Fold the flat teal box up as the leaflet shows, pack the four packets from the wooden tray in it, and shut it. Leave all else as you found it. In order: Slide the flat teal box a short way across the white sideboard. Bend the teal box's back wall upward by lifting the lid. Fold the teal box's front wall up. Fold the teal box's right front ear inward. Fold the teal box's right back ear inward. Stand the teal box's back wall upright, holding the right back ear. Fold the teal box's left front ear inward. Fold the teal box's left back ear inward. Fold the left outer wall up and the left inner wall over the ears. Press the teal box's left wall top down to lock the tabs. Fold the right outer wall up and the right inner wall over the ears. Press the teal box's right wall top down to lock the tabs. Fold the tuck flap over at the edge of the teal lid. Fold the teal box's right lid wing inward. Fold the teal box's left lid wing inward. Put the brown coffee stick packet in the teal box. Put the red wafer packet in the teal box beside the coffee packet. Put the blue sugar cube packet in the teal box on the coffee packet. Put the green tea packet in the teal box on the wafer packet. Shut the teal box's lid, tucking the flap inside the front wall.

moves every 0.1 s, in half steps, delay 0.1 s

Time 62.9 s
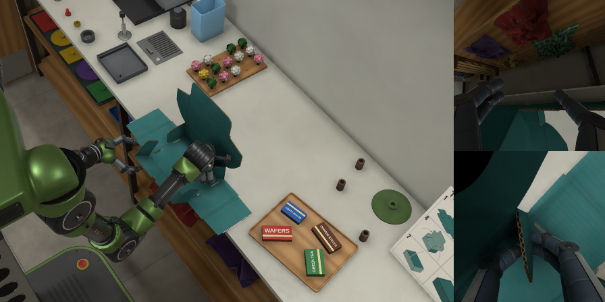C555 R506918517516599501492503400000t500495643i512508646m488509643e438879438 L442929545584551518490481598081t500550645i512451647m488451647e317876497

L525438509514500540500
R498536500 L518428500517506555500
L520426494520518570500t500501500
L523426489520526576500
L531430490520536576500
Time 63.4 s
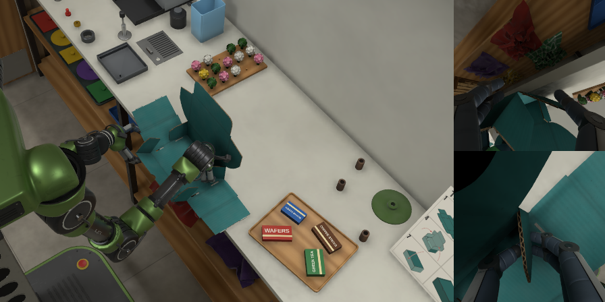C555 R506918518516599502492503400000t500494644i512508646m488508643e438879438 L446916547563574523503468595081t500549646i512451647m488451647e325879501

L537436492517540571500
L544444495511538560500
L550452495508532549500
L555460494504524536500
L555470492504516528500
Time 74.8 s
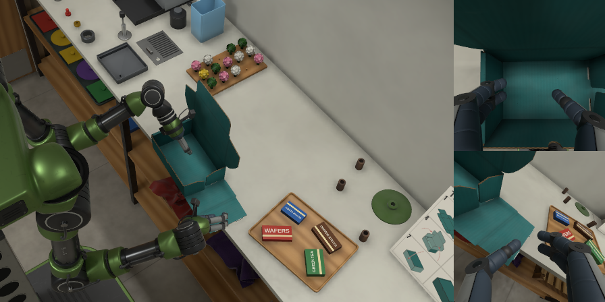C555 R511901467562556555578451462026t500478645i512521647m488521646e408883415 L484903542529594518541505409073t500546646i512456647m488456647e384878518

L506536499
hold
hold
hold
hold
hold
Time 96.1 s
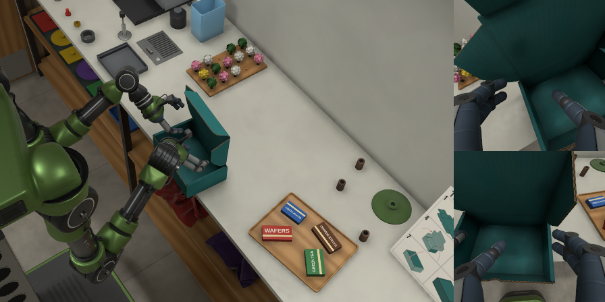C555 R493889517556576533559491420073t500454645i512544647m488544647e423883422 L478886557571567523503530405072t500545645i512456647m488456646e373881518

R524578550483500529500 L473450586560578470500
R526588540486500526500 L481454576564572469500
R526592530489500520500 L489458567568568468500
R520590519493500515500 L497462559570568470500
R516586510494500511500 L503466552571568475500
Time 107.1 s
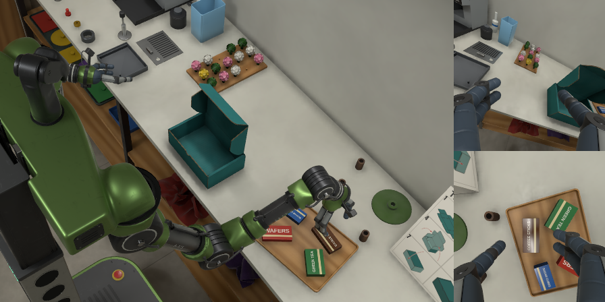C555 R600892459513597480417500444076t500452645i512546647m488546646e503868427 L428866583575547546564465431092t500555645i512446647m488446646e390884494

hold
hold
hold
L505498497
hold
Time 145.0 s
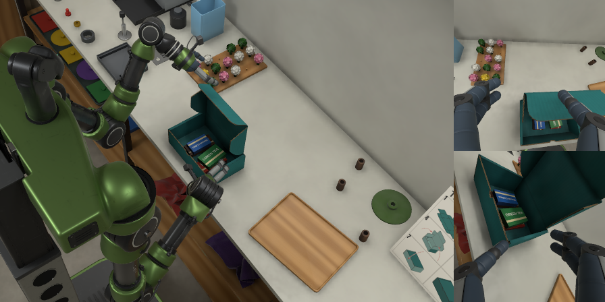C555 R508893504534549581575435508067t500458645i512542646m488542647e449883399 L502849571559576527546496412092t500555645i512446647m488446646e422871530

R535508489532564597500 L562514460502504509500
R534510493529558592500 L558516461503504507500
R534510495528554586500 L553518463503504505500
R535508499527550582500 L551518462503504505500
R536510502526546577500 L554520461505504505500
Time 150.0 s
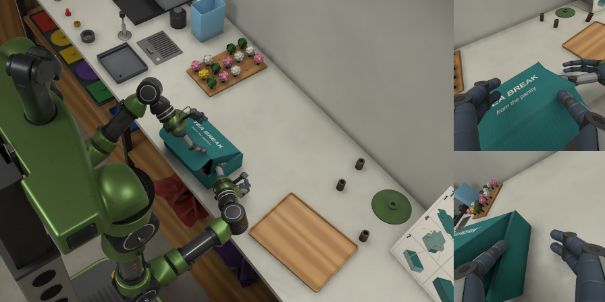C555 R526906510527555579571543445069t500456646i512542646m488542647e454884405 L497879531571569515504518402092t500555646i512446647m488446646e398883500

L473528472524526495500
Rt500514499 L497530487523522499500
L516532503518514504500
L528532514510504508500
L531528519504496511500t500499500
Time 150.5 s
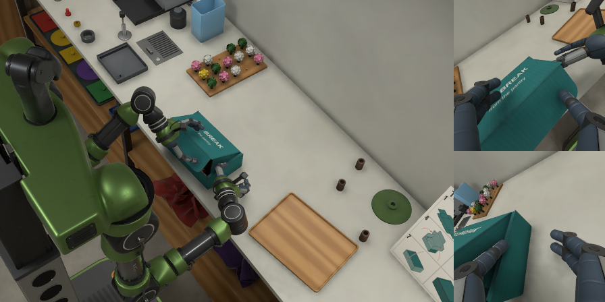C555 R526906510527555579571543445068t500457646i512542646m488542647e454884405 L494885527575565513489532406094t500557645i512446647m488446646e390884495

L530526521499488512500
Rt500513499 L525524518498486508500t500498500
L512526511499490506500
Rt500513498 L502528500t500497500
L491528494498494502500t500497501
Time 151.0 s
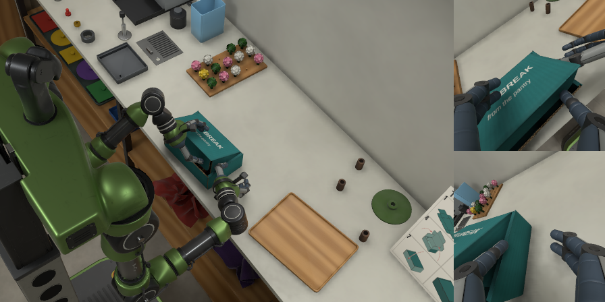C555 R526906510528555579571543445068t500457646i512542646m488542647e454884405 L498890530570570517492531405094t500558645i512446647m488446646e394883497

L484528488498494502500t500496501
Rt500514499 L477528483496492501500t500496501
L474528478494492501500
L471530475492490500500t500496501
L470532477490490498500t500499500m500504501
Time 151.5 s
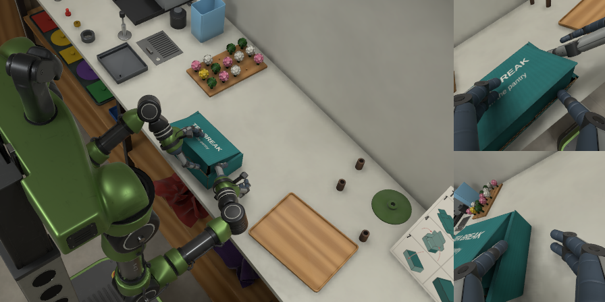C555 R526906510527556579571543444068t500456645i512542646m488542647e454884405 L494896527569571518495529404093t500554646i512446647m488443646e389884494

L472532479490490498500t500501500m500505501
L479530483492492498500m500505501
Rt500515500 L488528489494494499500t500502500m500505501
L495522493m500505501
L497516497
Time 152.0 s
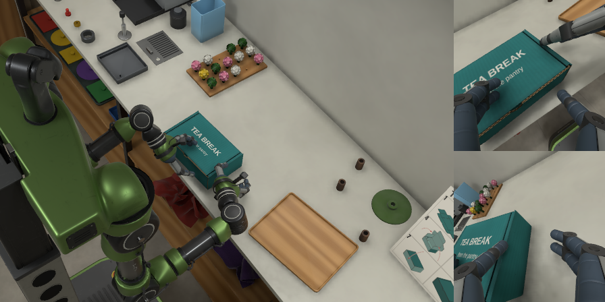C555 R526906510528556578571543444068t500456645i512542646m488542647e454884405 L489902523568571518501524403092t500555646i512446647m488445647e380883489

hold
Lm500506501
Lm500506500
Lm500507500
R500516500 L500504500
R500496498 L500486500m500507501
R500472498t500515499 L502462502m500507501
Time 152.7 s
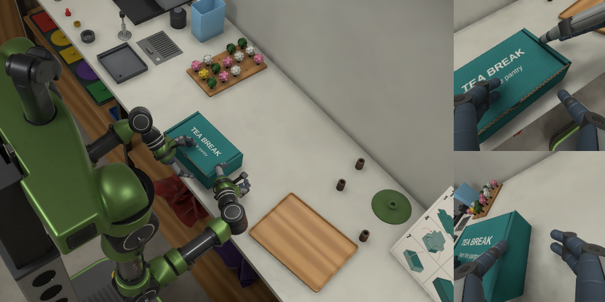C555 R526906510528555579571543444068t500457646i512542646m488542647e454884405 L489902523569570519501525403093t500555646i512446647m488444646e379883489

R504446491493500496500 L498436508496498499500
R502422480493500494500 L491418514496496499500m500499500
R501406459492500492500t500494501 L478414536496494499500m500496500
R495402438488502489500t500488501 L470416561495490497500
R495400419485502486500t500487501 L463420586493484494500
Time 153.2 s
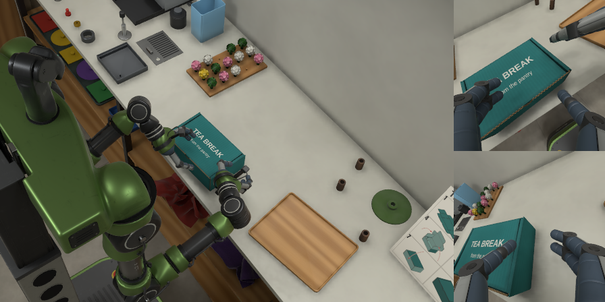C555 R526895507529558576572539443054t500470645i512542646m488542647e454884405 L488890525568571518503522403091t500555646i512446647m488449647e383883490

R493400408483502484500t500492500 L462422600492478490500
R493400402482502482500 L458424608491472486500
R492406406481502484500 L461428602492472482500
R495432431486502489500 L470448573495478487500m500499500
R496462462 L484472537498488491500
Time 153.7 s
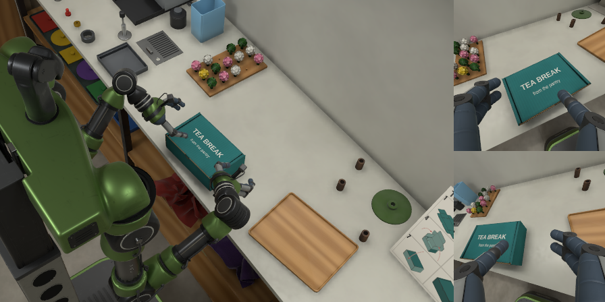C555 R526874489537563568575524438067t500457646i512542646m488542647e451883403 L480874546570567524519515403092t500555646i512446647m488447647e391884496

R499488487497500497500
hold
hold
hold
R498498498
hold
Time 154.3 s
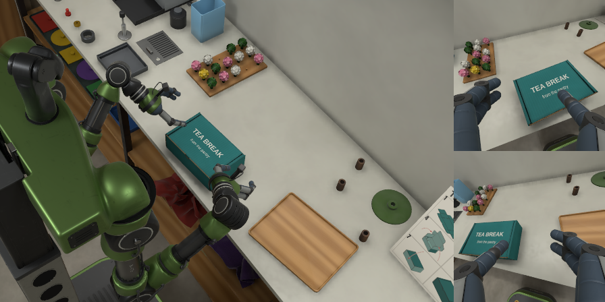C555 R525870485539565566575520437067t500457646i512542646m488542647e452883404 L479870550571564527525513404092t500555646i512446647m488446647e392883497

L498500498
L499500496
hold
hold
hold
R498500500
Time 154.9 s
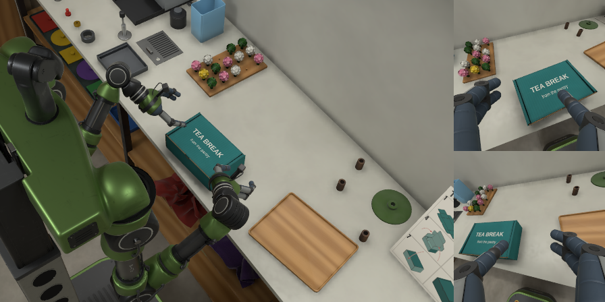C555 R525870484539565566575520437067t500457646i512542646m488542647e452883404 L479871550571564528525513404092t500555646i512446647m488446647e392884497

hold
hold
hold
hold
hold
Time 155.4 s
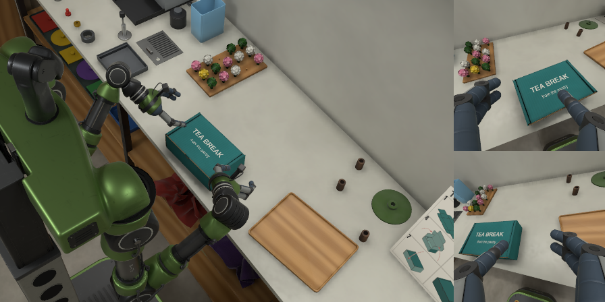C555 R525870485539565566575520437067t500457646i512542646m488542647e452883404 L479871550571564527525513404092t500555646i512446647m488446647e392884497

done
